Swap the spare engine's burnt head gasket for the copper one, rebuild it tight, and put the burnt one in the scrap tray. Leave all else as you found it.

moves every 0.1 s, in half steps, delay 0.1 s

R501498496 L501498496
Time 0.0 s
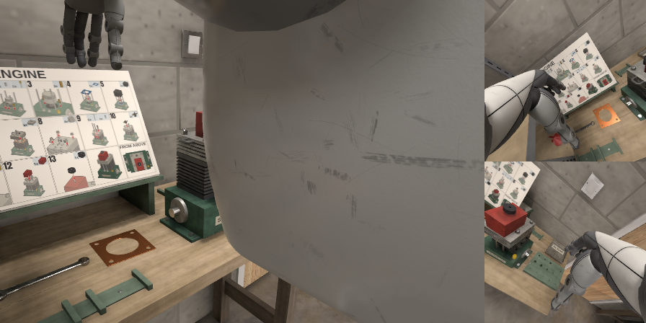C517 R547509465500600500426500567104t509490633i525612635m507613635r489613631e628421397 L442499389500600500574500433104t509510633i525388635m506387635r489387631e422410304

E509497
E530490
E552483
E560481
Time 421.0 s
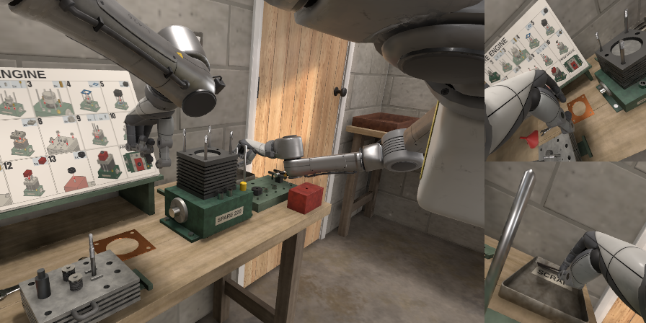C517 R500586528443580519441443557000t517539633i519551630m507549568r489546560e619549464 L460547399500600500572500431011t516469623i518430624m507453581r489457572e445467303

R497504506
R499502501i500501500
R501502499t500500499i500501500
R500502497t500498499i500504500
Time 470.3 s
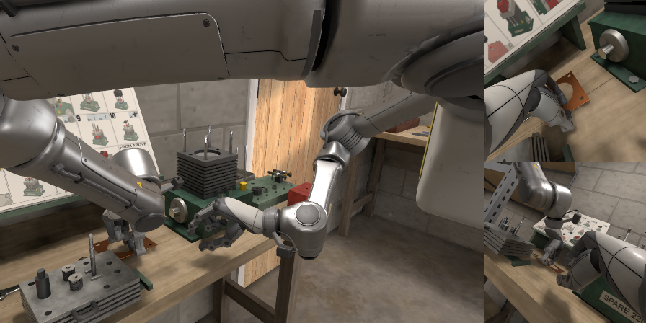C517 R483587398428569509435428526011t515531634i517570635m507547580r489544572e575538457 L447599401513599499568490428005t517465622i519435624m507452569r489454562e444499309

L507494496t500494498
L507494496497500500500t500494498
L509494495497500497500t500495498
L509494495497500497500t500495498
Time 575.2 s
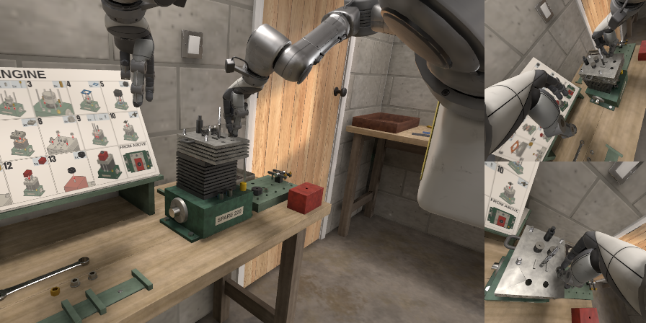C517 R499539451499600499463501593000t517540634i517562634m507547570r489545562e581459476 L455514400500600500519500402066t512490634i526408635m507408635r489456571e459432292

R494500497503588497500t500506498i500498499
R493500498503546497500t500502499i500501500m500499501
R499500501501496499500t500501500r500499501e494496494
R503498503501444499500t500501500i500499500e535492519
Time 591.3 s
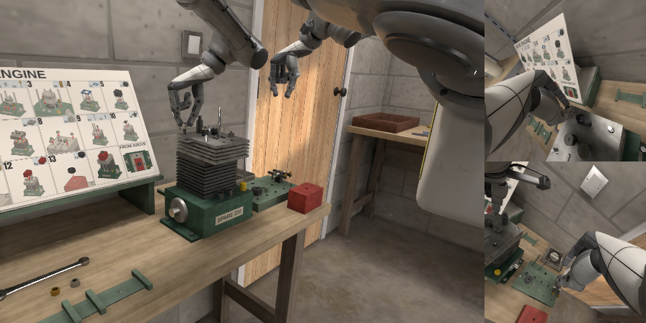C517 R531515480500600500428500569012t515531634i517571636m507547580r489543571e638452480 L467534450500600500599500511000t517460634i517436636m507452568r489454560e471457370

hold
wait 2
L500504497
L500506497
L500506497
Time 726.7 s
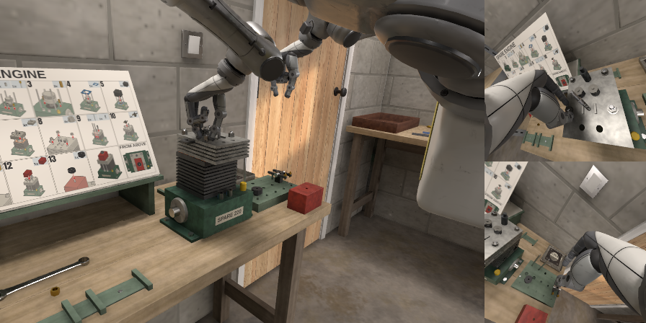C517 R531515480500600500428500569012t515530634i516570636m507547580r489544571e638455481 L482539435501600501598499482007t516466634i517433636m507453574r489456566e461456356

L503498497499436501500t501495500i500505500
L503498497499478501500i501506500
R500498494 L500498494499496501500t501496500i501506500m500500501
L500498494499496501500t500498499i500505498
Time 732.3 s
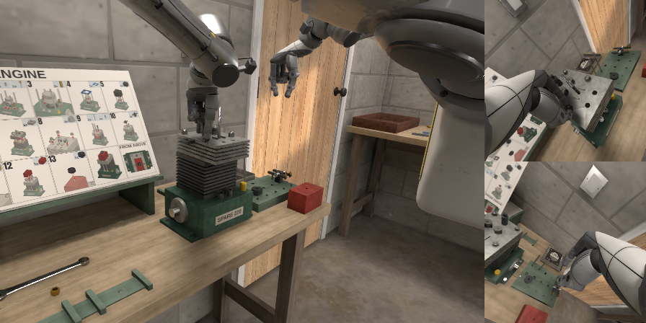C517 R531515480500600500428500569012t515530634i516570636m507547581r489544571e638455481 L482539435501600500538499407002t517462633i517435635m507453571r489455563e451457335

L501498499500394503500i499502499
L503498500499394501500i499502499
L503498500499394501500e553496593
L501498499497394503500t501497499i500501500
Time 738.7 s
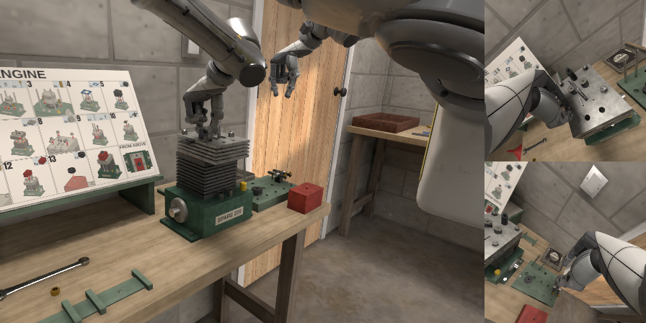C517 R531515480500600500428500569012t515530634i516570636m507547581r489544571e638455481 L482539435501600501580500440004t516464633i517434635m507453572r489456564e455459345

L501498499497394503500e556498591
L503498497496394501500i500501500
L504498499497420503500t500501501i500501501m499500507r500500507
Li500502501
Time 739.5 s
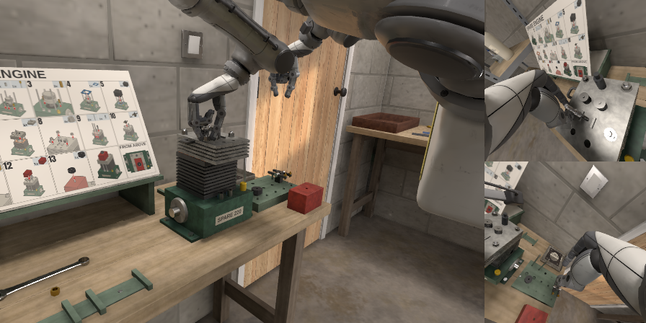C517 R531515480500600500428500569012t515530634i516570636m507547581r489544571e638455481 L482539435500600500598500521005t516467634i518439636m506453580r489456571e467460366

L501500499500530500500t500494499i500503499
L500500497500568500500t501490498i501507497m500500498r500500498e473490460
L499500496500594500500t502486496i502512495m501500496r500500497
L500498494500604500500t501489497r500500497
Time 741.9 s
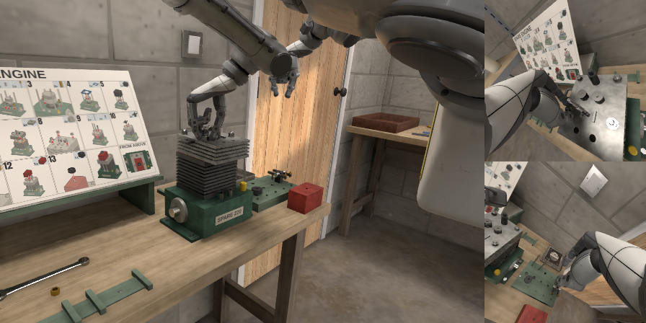C517 R531515480500600500428500569012t515530634i516570636m507547581r489544571e638455481 L482539435501600501600499509006t516465634i517433635m507453576r489456567e464459362

L500500497499490501500r500500503
L499500496500496500500t500496500i500504500m500500501
Lt500502500
L500500497500502500500i500504500
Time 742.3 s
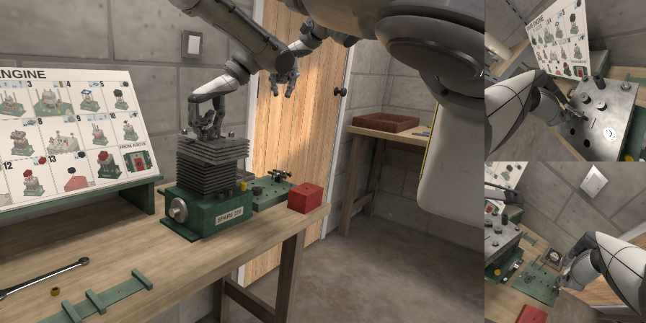C517 R531515480500600500428500569012t515530634i516570636m507547581r489544571e638455481 L482539435500600501598500520001t517462634i517437635m506453580r489456571e467460366

L501500499500524500500t500499500i500501500
L500500497500564500500t501493498i501504498m500500499r500500499
L499498496500592500500t501488497i501508497m500500496r500500497e458492438
L500500494500604500500t501488497i502509497r500500497
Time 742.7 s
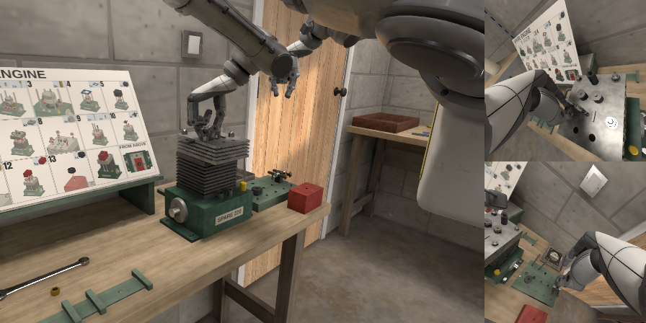C517 R532515480500600500428500569012t515530634i516570636m507547581r489544571e638455481 L482539435500600500599500490000t517461634i518440635m507453579r489456571e464460362

L500498494500606500500t501489497m500500497r500500497
L499498496501606499500t500491497m500500497r500500497e453506410
L500498497501606499500t500492498i501509497m500500497r500500497
L500498497501606499500t501491497m500500497r500500497e467502418
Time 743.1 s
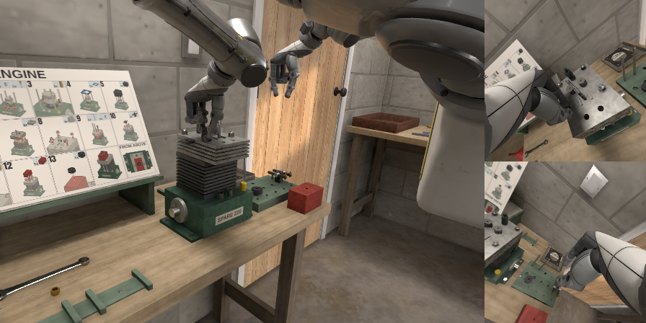C517 R531515480500600500428500569012t515530634i516570636m507547581r489544571e638455481 L482539435499600499565500424000t517459634i518440635m507453574r489456566e455459346

L499500496502604496500t501491497m500500497r500499497
L499500496502602496500t500491497m500500497r500499497e498468466
L499500496503586497500
L500498497503548497500t500492498m500499497r500499498
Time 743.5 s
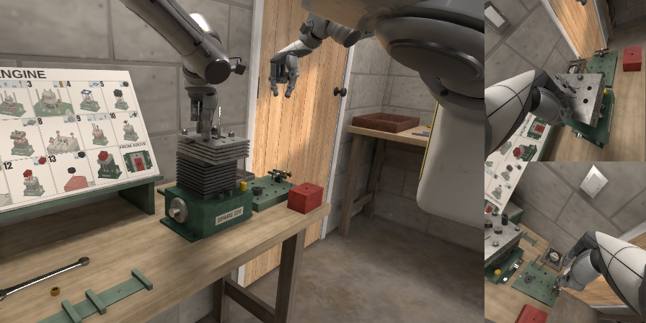C517 R531515480500600500428500569012t515530634i516570636m507547581r489544571e638455481 L482539435499600499496499400000t517458633i518440635m507453571r489455562e451455334

Lt500492497
Lt500491497r500499499
hold
hold
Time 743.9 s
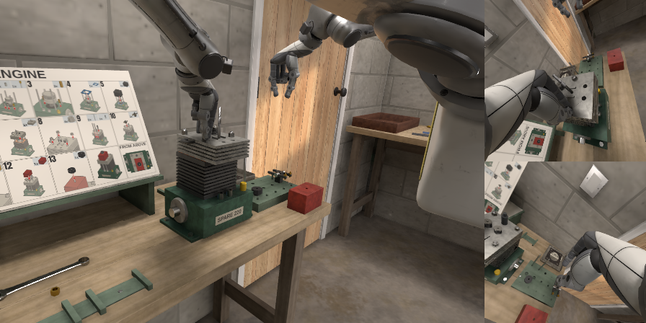C517 R531515480500600500428500569012t515530634i516570636m507547581r489544571e638455481 L482539435500600500483500401000t517458634i518440635m507452568r489454561e453451333

L500498497501496501500t500494498i501506498
L500500497500486500500t500499500i500501500
L502502496499452501500t500499500i500501500
L500500497500416500500t500501500i500499500
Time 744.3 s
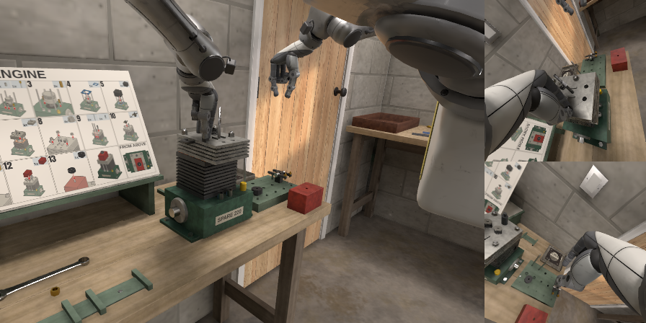C517 R531515480500600500428500569012t515530634i516570636m507547581r489544571e638455481 L482539435500600500491500400000t517459634i518439635m507452568r489454561e452453333

L500500497501398501500e500536535
L499500499501394501500t500502499i500499499m500500501r500500501
L503500500500396500500t499504499i499496499r500501501e532506583
L506500500499396501500t499505500i499495500m500501506r500502505
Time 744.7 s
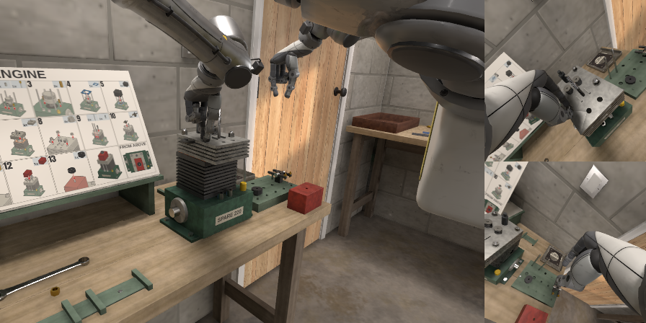C517 R531515480500600500428500569012t515530634i516570636m507547581r489544571e638455481 L482539435501600500560500420001t517461634i518437635m507452569r489454561e452460339

L504498499499394501500t499504501m500500506r500501506e550494596
L501498499497394503500i499497501m500500507r500501506
L500500497497394503500m500501506r500501505
L503500497497402503500t500498500i500500501m500501505r500501504e552508575
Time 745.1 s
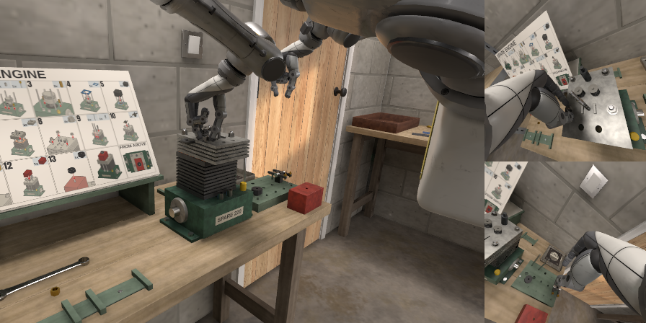C517 R532515480500600500428500569012t515530634i516570636m507547581r489544571e638455481 L482539435501600501599499484008t516466634i516433635m507452576r489456568e460459356

L503500497497442503500t501495500i501504500
Lt501495500i501506500
L500500497500496500500t501495500i500502499
L500500497500496500500t500497499i500506498
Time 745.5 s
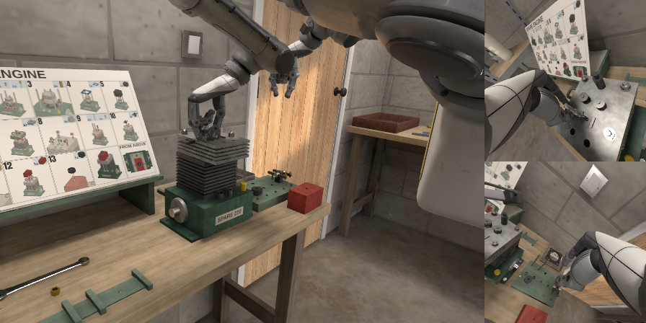C517 R531515480500600500428500569012t515530634i516570636m507547581r489544571e638455481 L482539435500600500598500519003t516462635i517434636m507453580r489457571e467460366

L500500497500500500500t500493497i501510497m500500497r500499498
L500500497500512500500t501492498r500500497
L500498497500548500500t500494498m500500496r500500497
L499498496500584500500t500496499i501504499m500500497r500500497
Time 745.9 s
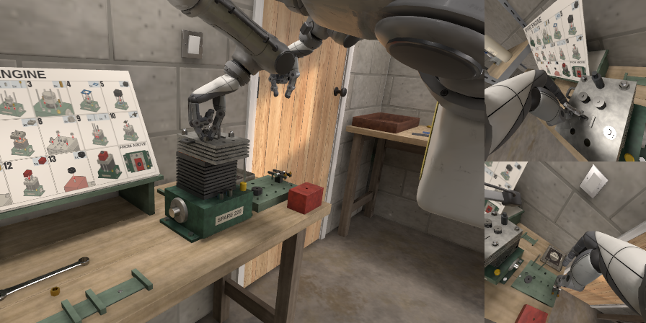C517 R532515480500600500428500569012t515530634i516570636m507547581r489544571e638455481 L482539435500600500599500513000t517459634i518440635m507453577r489456569e467460365

L499498496500602500500t500495498i501505498m500500497r500500497e451494425
L500498494501606499500t500493498i501506498m500500497r500500497
L502498496501606499500t501491497i501506498m500500497r500500497e453508415
L500498497501606499500t500491497i501508497m500500497r500499497
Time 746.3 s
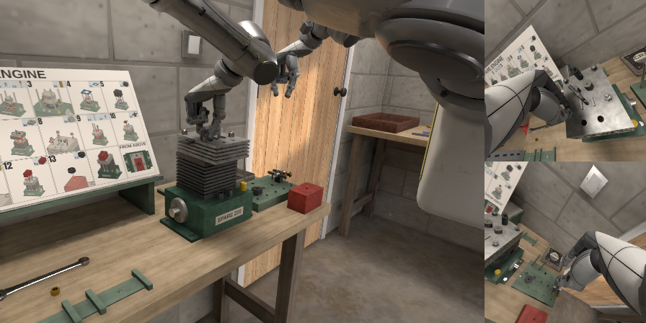C517 R531515480500600500428500569012t515530634i516570636m507547581r489544571e638455481 L482539435500600499583500444000t517459633i518440635m507453573r489456565e458459352

L500498497501606499500t500491497m500500497r500499497e464502416
L499500496501606499500t500492497m500500497
L499500496501606499500t500492497m500499497r500499498
L500500494502598496500t500494498i501507498m500499499e510446482
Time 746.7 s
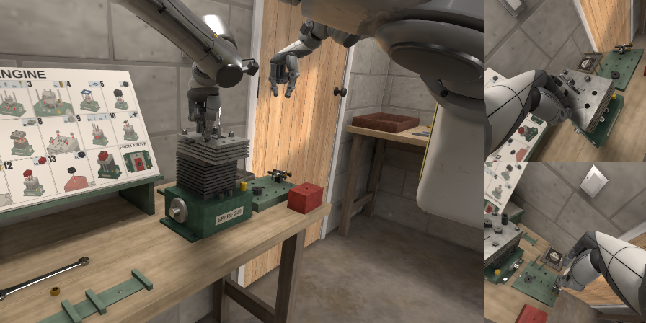C517 R531515480500600500428500569012t515530634i516570636m507547581r489544571e638455481 L482539435499600499520499402000t517458633i518440634m507453569r489455562e451459336

L500498497503558497500t500498500i500503500m500500501r500500501
L499498499503510497500t500502501i500501500m500501502r500501502
L500500497500456497500i500499499m500501502
L499500496500416500500t500501500i500499499e490544512
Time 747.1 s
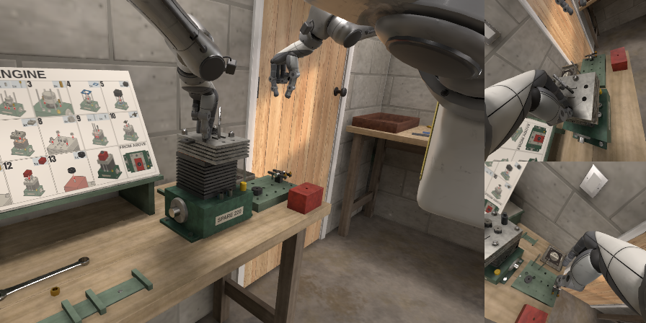C517 R532515480500600500428500569012t515530634i516570636m507547581r489544571e638455481 L482539435500600499491499400000t517460634i517439635m507453570r489455562e452452333

L500500497501398501500t500501500i500499500
L501498499501394501500t499504500i499497500e517516561
L503498500501394501500
L503500500500394503500m500500502r500500502e541494590
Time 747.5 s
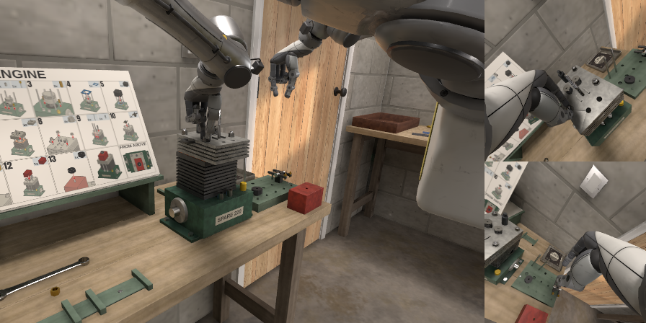C517 R531515480500600500428500569012t515530634i516570636m507547581r489544571e638455481 L482539435501600500560499420002t516462634i517436635m507453571r489456563e452458339

L503498500499396501500t500502500i500499500r500501504
L501498499499394501500i500498500m500500504
L501498499497394503500e554504586
L503498497497402503500t500500501i500499501m499500507r500500505
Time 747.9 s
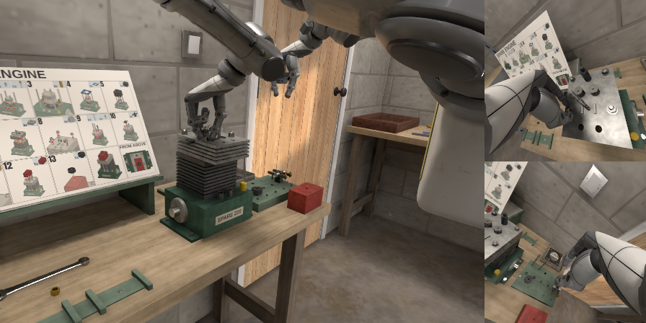C517 R531515480500600500428500569012t515530634i516570636m507547581r489544571e638455481 L482539435501600501599499484005t516465634i517434634m507453574r489457566e461459356

L503498497497440503500t500501500i500501501
L503498497497482503500t500501500i500502500
L500500497499498501500i500504500
L500500497500496500500i500504500
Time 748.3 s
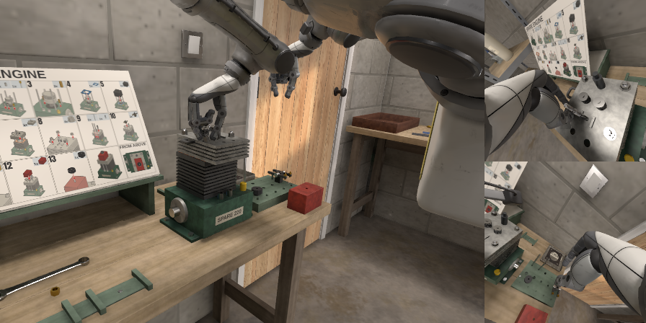C517 R531515480500600500428500569012t515530634i516570636m507547581r489544571e638455481 L482539435500600500598500519006t516466634i517435635m506453580r489457571e467459366

L500498497500498500500
L501498499500512500500i501504500
L501500499500548500500t500497499i500502499
L499500496500584500500t501493499i501506498m500500498r500500498e462492445
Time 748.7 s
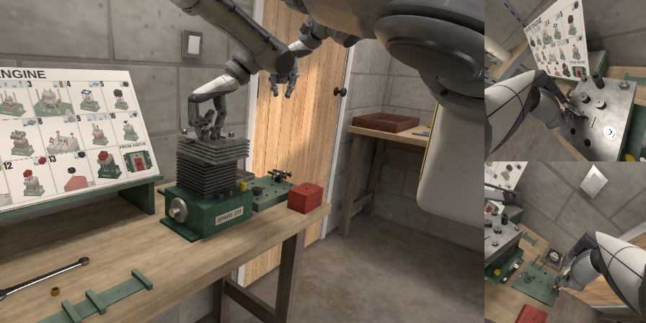C517 R531515480500600500428500569012t515530634i516570636m507547581r489544571e638455481 L482539435500600500599500513004t516466634i517439636m506453580r489457571e467459366

L500500494501602499500t501489497i502510496m500500496r500500497
L500498494501606499500t501490498r500500497
L500498494501606499500t500492498m500500497r500500497e453508415
L500500494501606499500t500492498m500500497r500500497
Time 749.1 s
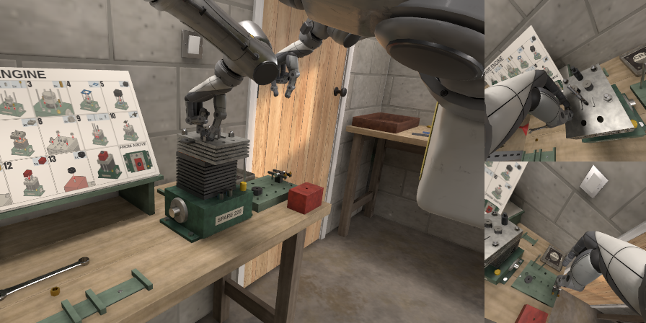C517 R531515480500600500428500569012t515530634i516570636m507547581r489544571e638455481 L482539435500600499583500444000t516463634i518440635m506453577r489457568e458458352

L499500493501606499500t501491497m500500497r500500497e464502416
L497500494501604499500t501491498i501510497m500500497r500499497
L497500494500602497500t500494498i501509497m500500497r500499497
L497500494500598497500t500496499i501508498e508456482
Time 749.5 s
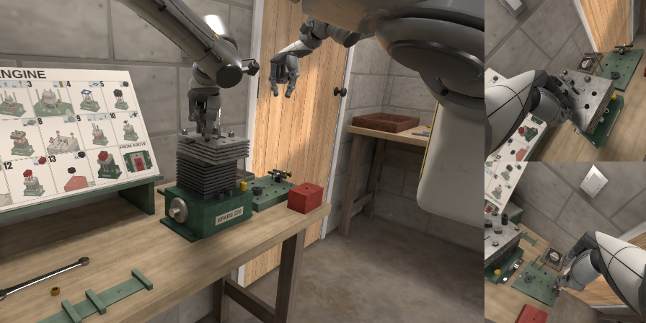C517 R531515480500600500428500569012t515530634i516570636m507547581r489544571e638455481 L483539435499600499521499402000t517459633i518441635m507453573r489456564e452458336

L499498496503560497500t500499500i501503499m500500501r500501500
L499500499503514497500t499502500i500500499m500500502r500501502
L499502496500460497500t500502500i500499499m500500502r500501503
L499500496500420500500t500502500i500498500r500500502
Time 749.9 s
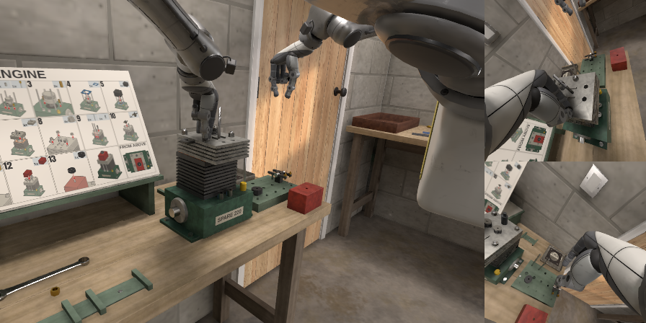C517 R532515480500600500428500569012t515530634i516570636m507547581r489544571e638455481 L482539435500600499490499401000t517460633i518439635m507453573r489457564e452452333

L499498496501398501500t500502500i500498500m500500501e499536531
L501500499501394501500t500502500i500498500
L503500500501394501500e529504577
L503498500501394501500i499498500
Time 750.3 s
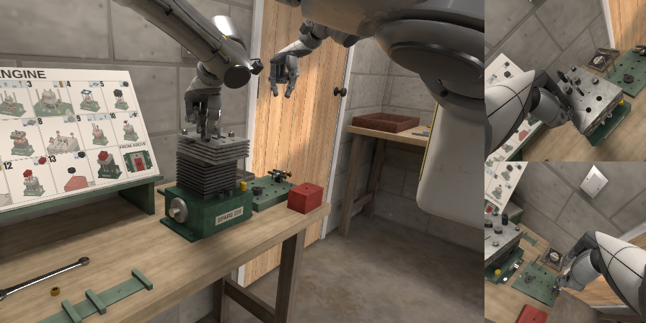C517 R531515480500600500428500569012t515530634i516570636m507547581r489544571e638455481 L482539435501600500558499419002t516463633i518437635m507453574r489457565e452459339

L503498500500394503500i499498500m500500501r500500501e548496595
L501498499497394503500t500501500m500500502r500500502
L501498499497396503500t500501501e554502586
L503498497499400501500t499504502i499498501m500500505r500500505
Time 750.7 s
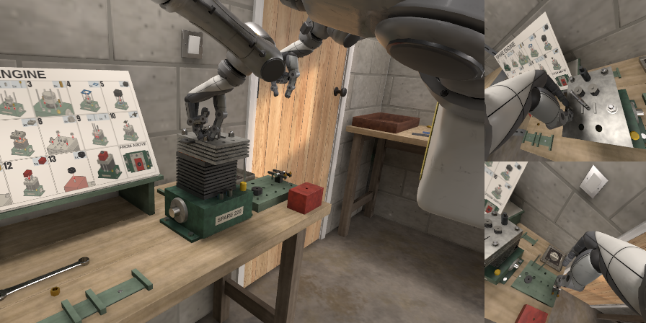C517 R531515480500600500428500569012t515530634i516570636m507547581r489544571e638455481 L482539435501600501598499482004t516464633i517434635m507453576r489457567e460459356

L503498497499436501500i500502501
Lt500502500
Li501505500
L500500494499496501500i500506500
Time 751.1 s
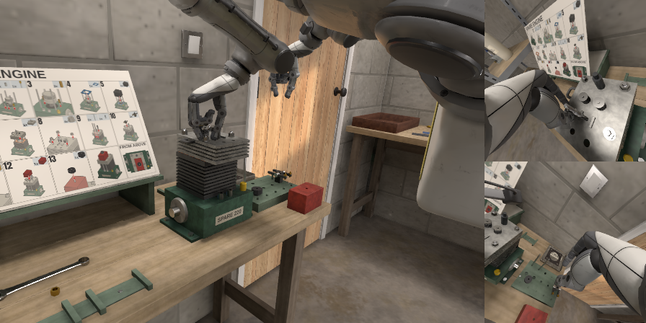C517 R531515480500600500428500569012t515530634i516570636m507547581r489544571e638455481 L482539435500600501598500519007t516467634i517436636m507453580r489457571e467460365

Li500505500
Li500505500
Lt500495499i501505498m500500499r500500499
Lt501491498i502509496m500500497r500500497
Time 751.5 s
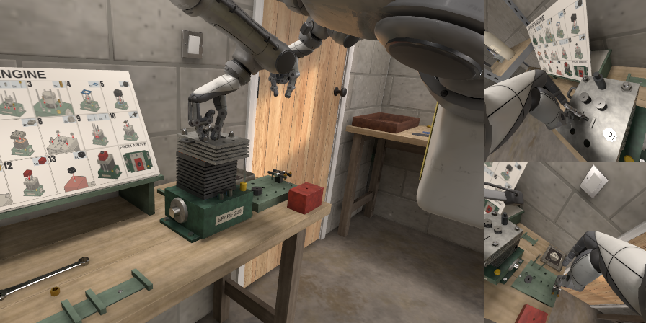C517 R531515480500600500428500569012t515530634i516570636m507547581r489544571e638455481 L482539435499600500598500521004t516467634i517440636m507453580r489457571e467460366

Lt501488497i502512495m500500496r500500497
Lt501491498r500500497
Lt500493498m500500497r500500497
Lt500495499i502511496m500500497r500500497
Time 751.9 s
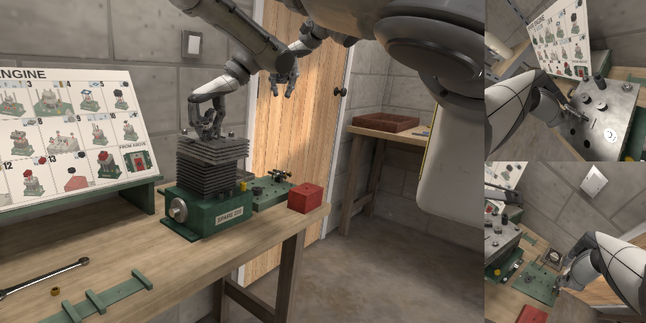C517 R531515480500600500428500569012t515530634i516570636m507547581r489544571e638455481 L482539435500600500598500521000t517460633i518442635m507453576r489456567e467460366

Lt500495499m500500497r500500497
L501500499500504500500t500495499i502511496m500500497r500499497
L501500499500516500500t500494498m500500497r500499497
L501500499500552500500t500493498m500500497r500499497
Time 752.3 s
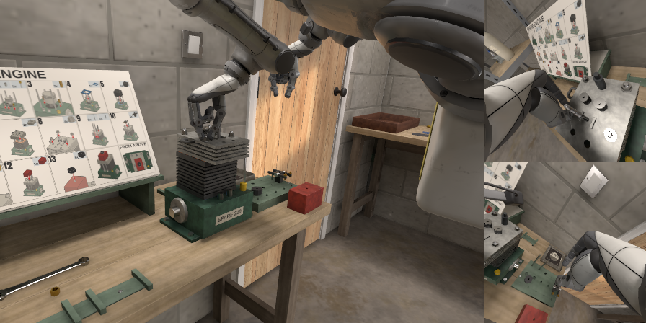C517 R531515480500600500428500569012t515530634i516570636m507547581r489544571e638455481 L482539435499600500598501518000t517462633i518441636m507453572r489456563e467460366

L501500499501586499500t500493498m500500497r500499498e461492444
L502500496501602499500t500493498m500499497
L502500496501606499500t500492497r499498499
L502502496500608500500t500492498e450506410
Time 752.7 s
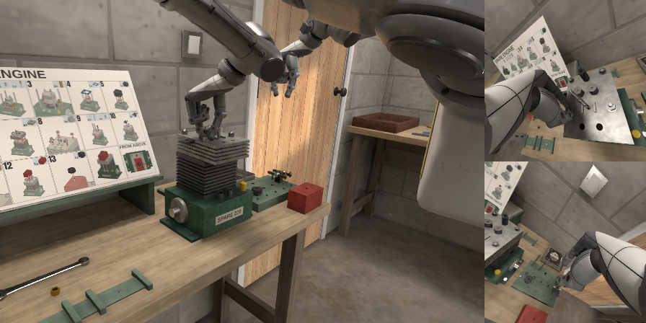C517 R531515480500600500428500569012t515530634i516570636m507547581r489544571e638455481 L482539435500600500591500459001t516463634i517439636m507452568r489455561e461458356

L503502494501608499500t500492498i502514495
L503502494501606499500t500492498
L500500494501606499500t500493498e476496431
L502502493500604497500t499495499
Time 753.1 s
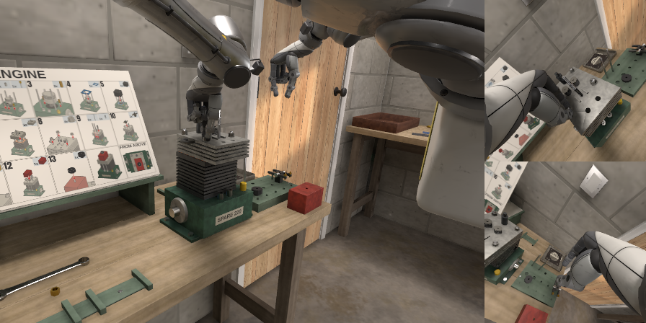C517 R531515480500600500428500569012t515530634i516570636m507547581r489544571e638455481 L482539435499600499537500407000t517460633i518441636m507452568r488453560e452459339

L499502493500594497500t499497499i502510496
L497500494503556497500t499500500i501503499
L496500496503510497500t500501500i500499500
L497502494501456499500t500501500
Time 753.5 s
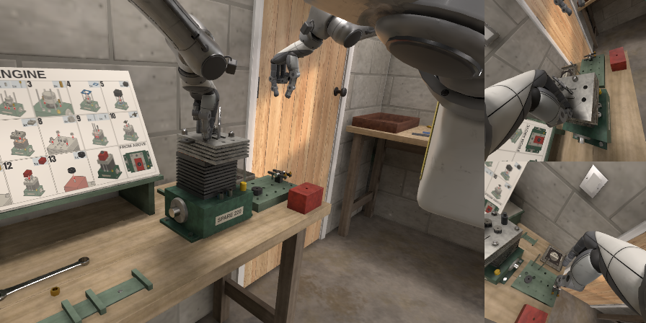C517 R532515480500600500428500569012t515530634i516570636m507547581r489544571e638455481 L483539435499600500486500401000t517460633i518441636m507452568r488453560e452452334

L497502494500416500500t500501500i500499500e490544512
L499500496500398500500t500502500
L501500499501394501500t499503500i499499499e517518561
L503500500501394501500i499498499
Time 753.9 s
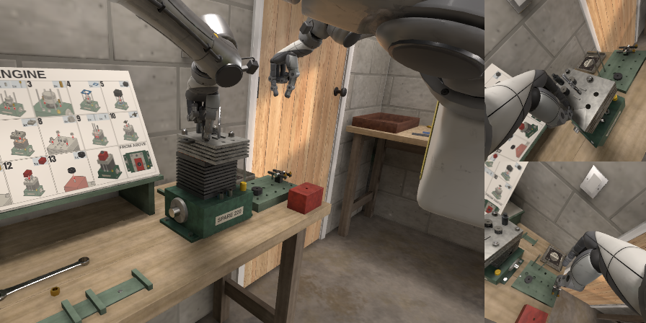C517 R531515480500600500428500569012t515530634i516570636m507547581r489544571e638455481 L482539435501600499543499410001t517462633i518438636m507451568r488453560e451458336

L503500500500394503500i499497499e540496589
L501498499500394503500t500499500
L503498497497394503500t500499500i500498500m500500501r500501501e553500593
L501498499497394503500i500499501
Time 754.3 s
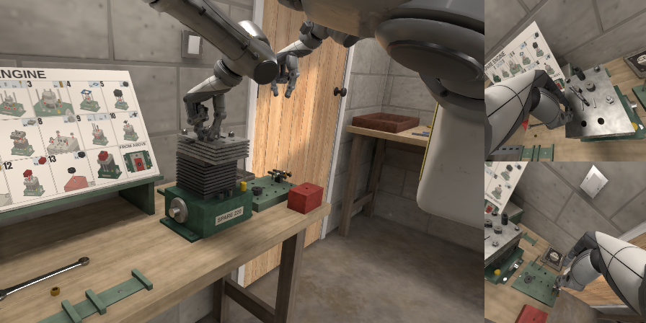C517 R531515480500600500428500569012t515530634i516570636m507547581r489544571e638455481 L482539435501600501594499465004t516464633i517435635m507452568r488453560e458459352

L501498499497404503500t500502501m500501512r501503511e552506575
L502500496497442503500t500499501i500503500
L502500496i500505500
L502500496499496501500t500497501i500505500
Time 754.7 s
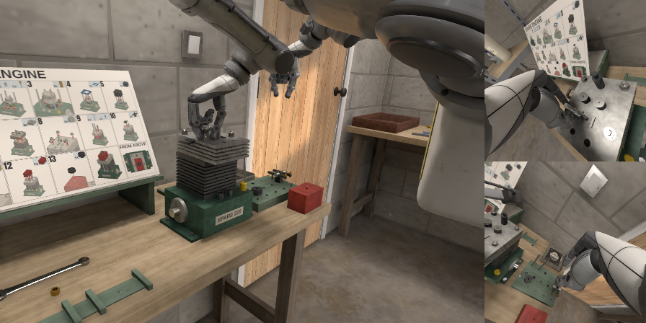C517 R532515480500600500428500569012t515530634i516570636m507547581r489544571e638455481 L482539435500600500598500519004t516464634i517436635m507453579r489456570e467460365

L500498497500496500500t501496500i501505500
L500500497500500500500t501495500i501506500
L500500497500512500500t501495500i501506500
L500500497500548500500t501495500i500501499
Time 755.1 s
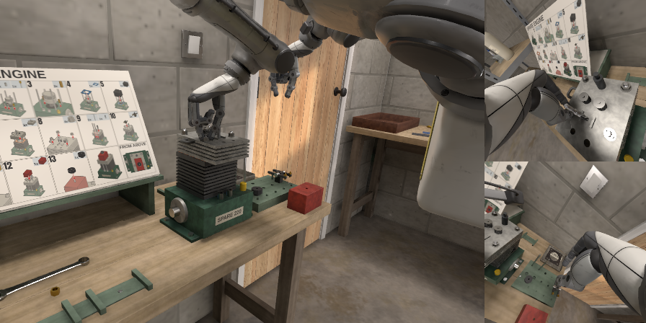C517 R531515480500600500428500569012t515530634i516570636m507547581r489544571e638455481 L482539435500600500598500519000t517461635i517440637m507453580r489456571e467460366

L500500497500584500500t500497499i501507498
L499500496500602500500t501493497i502512496m500500498r500500497e452500429
L500502494501604499500t501489495i503516494m500500496
L500500494501606499500t501488496i502514495r500500497e450504410
